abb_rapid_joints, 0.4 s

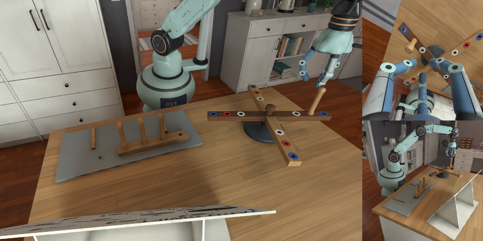R joints -35 34 55 -5 84 124, 494 334 224, -1 0 -100, 2 -100 0, 31, tips 0 -23 146, 20 12 146, -21 12 147. Torso joints 235. Base. Camera 896 -249 515, -74 25 -63, 32 95 0
MoveAbsJ [-34.7,34.2,54.8,-5.1,83.7,124.0], vmax, fine, tool0;
g_MoveTo 31.3;
Set_thumb [0.0,-23.2,146.5];
Set_index [19.9,11.8,146.4];
Set_middle [-21.5,12.1,146.7];
Set_torso [235.3];
Set_base [0.0,0.0,0.0];

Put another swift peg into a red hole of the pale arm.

MoveAbsJ [-27.1,21.8,75.9,-4.3,74.6,117.0], vmax, fine, tool0;
g_MoveTo 32.0;
Set_thumb [0.0,-23.5,146.6];
Set_index [20.3,12.3,146.6];
Set_middle [-21.2,12.1,147.0];
